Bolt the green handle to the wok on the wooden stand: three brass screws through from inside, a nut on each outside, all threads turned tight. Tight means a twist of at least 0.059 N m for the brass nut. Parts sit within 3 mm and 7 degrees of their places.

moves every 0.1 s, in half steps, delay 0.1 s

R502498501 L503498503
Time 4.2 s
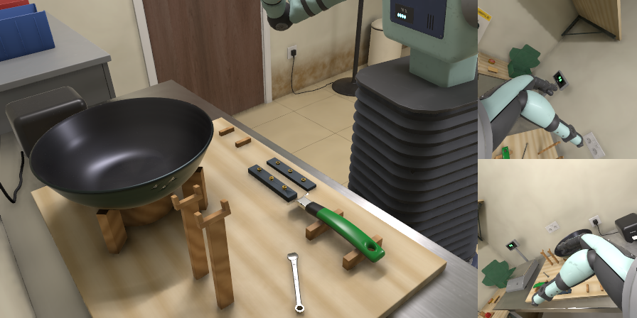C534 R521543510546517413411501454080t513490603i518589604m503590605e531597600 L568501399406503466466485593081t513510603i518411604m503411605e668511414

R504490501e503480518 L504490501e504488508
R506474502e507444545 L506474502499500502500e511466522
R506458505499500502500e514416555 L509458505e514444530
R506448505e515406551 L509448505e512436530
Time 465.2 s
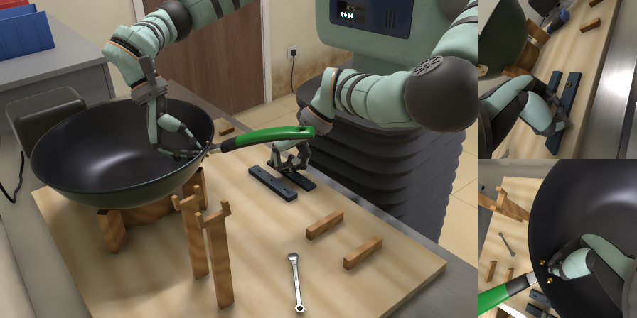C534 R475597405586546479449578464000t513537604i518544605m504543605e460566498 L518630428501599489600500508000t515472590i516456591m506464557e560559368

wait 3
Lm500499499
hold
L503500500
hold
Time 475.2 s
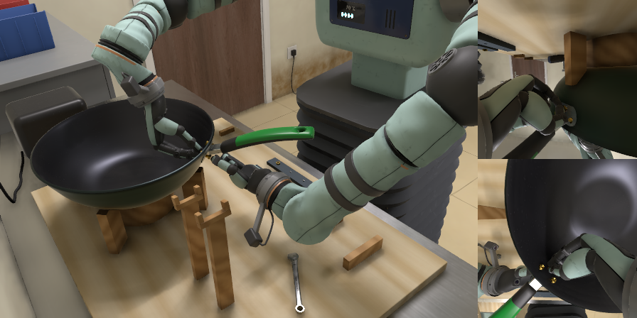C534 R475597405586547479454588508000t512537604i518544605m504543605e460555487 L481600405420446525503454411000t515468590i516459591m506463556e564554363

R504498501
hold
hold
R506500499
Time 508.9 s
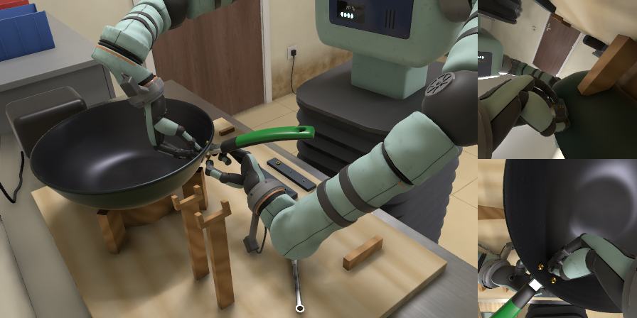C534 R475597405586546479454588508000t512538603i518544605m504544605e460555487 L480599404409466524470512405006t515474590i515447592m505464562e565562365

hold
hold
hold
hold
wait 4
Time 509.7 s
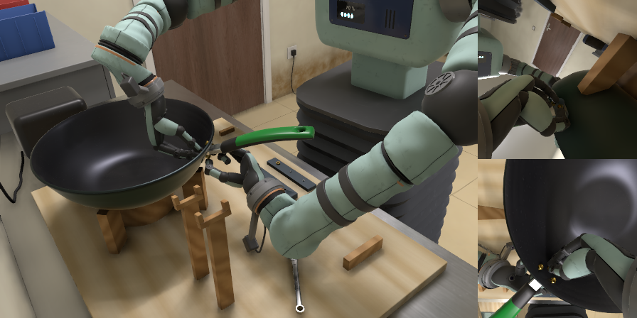C534 R475597405586546479454588508000t512538603i518544605m504544605e460555487 L480599404409466524470512405006t515474590i515447592m505464562e565562365

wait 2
L504498501t500499500i500502500
L506498502t500496500i500505500
hold
Li501505500
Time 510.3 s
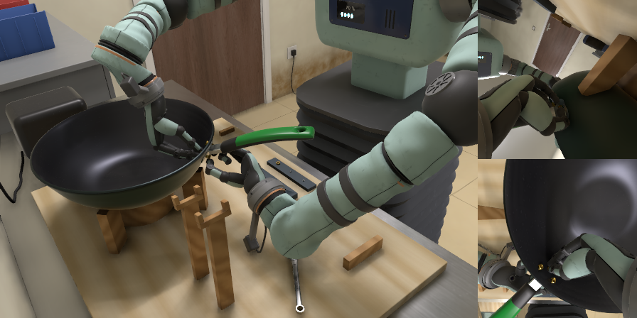C534 R475597405586546479454588508000t512538603i518544605m504544605e460555487 L480600405409466524470512405002t515472590i515450592m505464562e565562365

Lt500502500i501505500
L503496502496498502500i501505500
L503496502472484514500i501505500
L502498501445468526500t500496498i500502498e501456486
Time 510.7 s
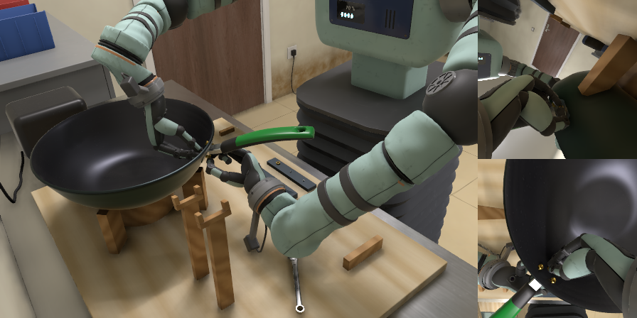C534 R475597405586546479454588508000t512538603i518544605m504544605e460555487 L480599405409464523475501403001t515473590i516455592m505464562e565560364

L502500501433464532500i500502497m500500498
L502498501427464532500t500494499i500503498
L502498501426466531500i501505498m500500497
L502498501430472529500t500494499i501506498m500500497
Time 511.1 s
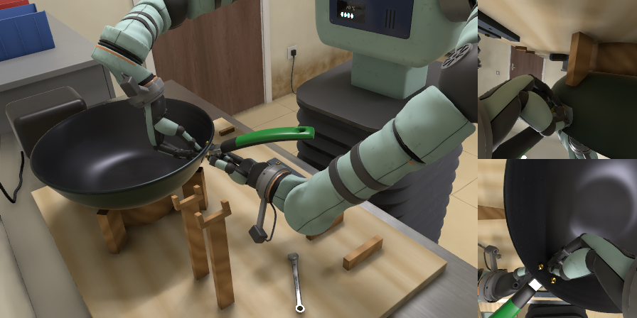C534 R475597405586546479454588508000t512538603i518544605m504544605e460555487 L480600405413455520503455411000t515471590i516455592m505464560e566553361

L502498501455484519500t500494498i501506497e498486499
Lt500494497i501507496m500500497
Lt500492496i502508495
hold
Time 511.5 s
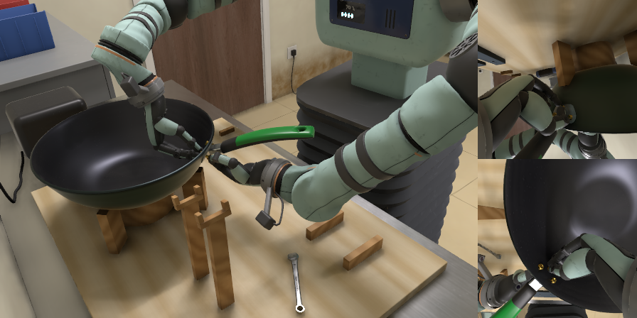C534 R475597405586547479454588508000t511538603i518544605m504544605e460555487 L480600405416452523518434427000t515471591i516455592m505463557e567549360

Lt500493497i501507496m500500499
L500494500t500498499i498502499m500500501
L501492498t500501500i497499500m500500501
Lt500502500i498498500
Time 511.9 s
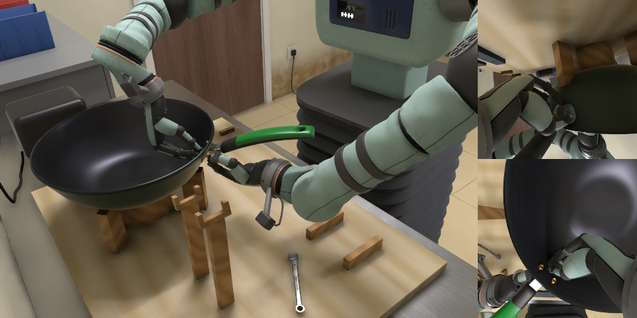C534 R475597405586546479454588508000t511538603i518544605m504544605e460555487 L480600405416452523518434427000t515471591i517455592m505463556e567549360

L502492501504502498500t500503500i498497500
L502494501531512489500t500504500i499497500
L502494501558524477500t499506501i499496500
L503496500572532469500i499496500
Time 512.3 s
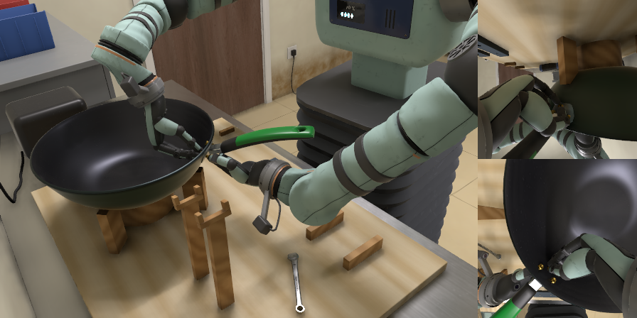C534 R475597405586547479454588508000t512538603i518544605m504544605e460555487 L480599404414453521509447416003t516473590i515452592m505463557e567550360

L504496498573536467500t500501500
L504496501571538466500t500498500i500497500m500500503
L503496500564536469500i500499500m500500504
L504498498539522482500m500500504
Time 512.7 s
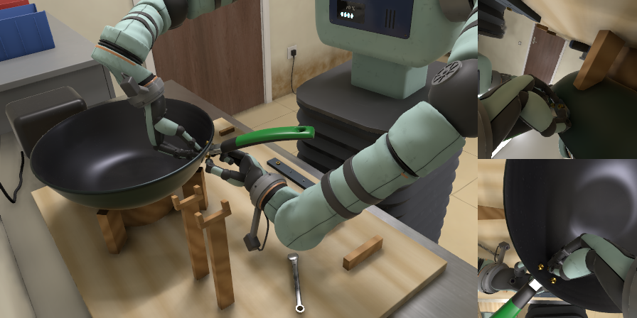C534 R475597405586547479454588508000t512538603i518544605m504544605e460555487 L480599404409464523476499403007t515475591i515448592m505464558e565558363

L504498501515506494500t499499500m500500503
hold
hold
hold
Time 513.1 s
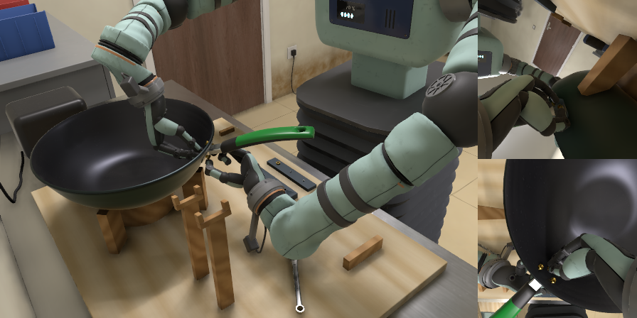C534 R475597405586547479454588508000t512538603i518544605m504544605e460555487 L480600404409466524471512405006t514474591i515447592m505464562e565563365

hold
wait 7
L504496501t500498500i500503500
Lt500496500i500505500
Li500505500
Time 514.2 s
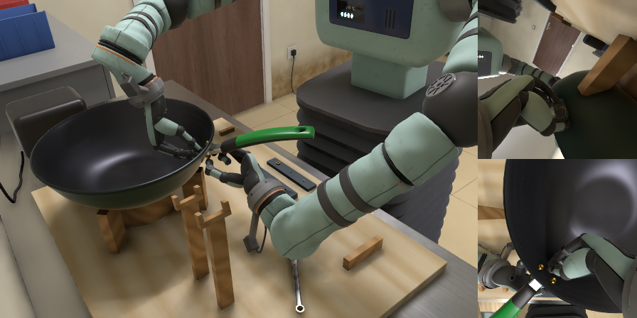C534 R475597405586546479454588508000t512538603i518544605m504544605e460555487 L480600404409466524471512405006t514474591i515448592m505464562e565563365

Lt500496500i501505500
L503496502t500502500i501505500
L503496502495498504500i501505499
L503498502471484515500t500498498i500503498
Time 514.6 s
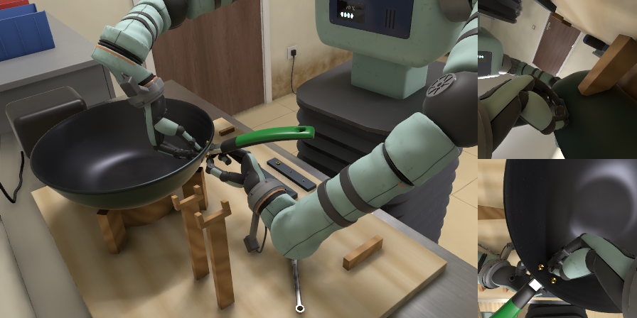C534 R475597405586546479454588508000t512538603i518544605m504544605e460555487 L480600404409466524471512405000t514471591i516454592m505464562e565563365

L502498501445468526500t501495498m500500498e501454486
L502498501431464531500t501493497i501502498
L502498501427466532500t501494498i501503499m500500497
L502498501426468531500i501504498
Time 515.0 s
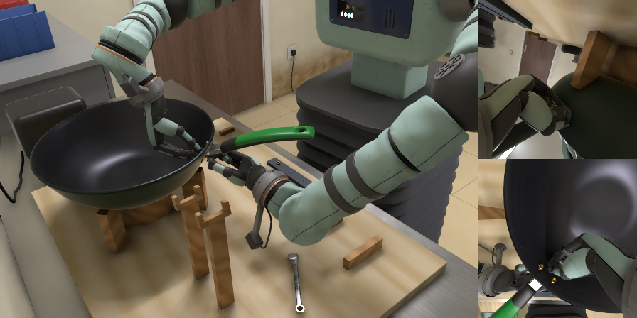C534 R475597405586547479454588508000t512538603i518544605m504544605e460555487 L480600405411459520491474404000t515471590i516454591m506464561e566555362

L502498501431470528500i500505498m500500498
L503498502457482517500t501494497m500500498
L503496502484496508500t501493497i501506497m500500498
hold
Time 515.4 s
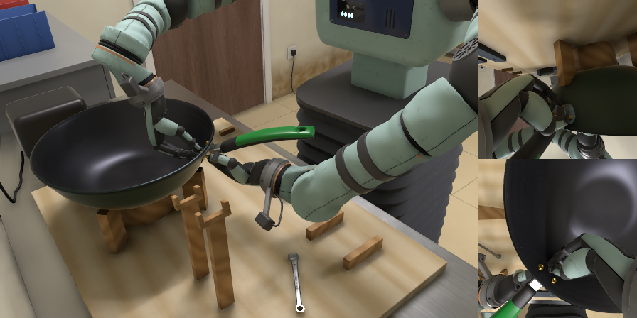C534 R475597405586547479454588508000t511538603i518544605m504544605e460555487 L480600405415452523517435426000t515471591i516455592m506464558e568550360

Lt500491496i502507496m500500498
Lt500493497i501506497
Lt500498499i500502499m500499500
L501494498t500501500i499500500m500500501
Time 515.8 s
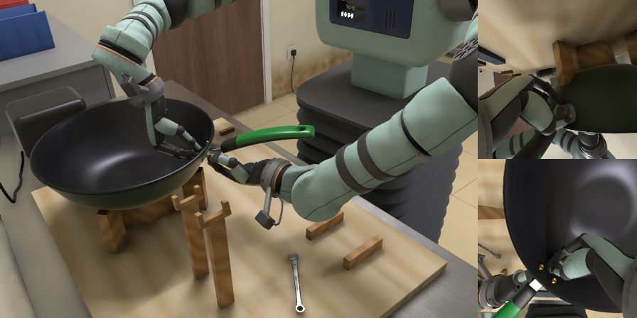C534 R475597405586547479454588508000t511538603i518544605m504544605e460555487 L480600405416451524517434427000t516470591i517454592m506464556e568550360

L501494498500498500500t500502500i500499500
L501494498504500498500t500503500i500498500
L502494501533512487500t500504500i499497500e487504507
L502494501561526476500t500506500i499495500
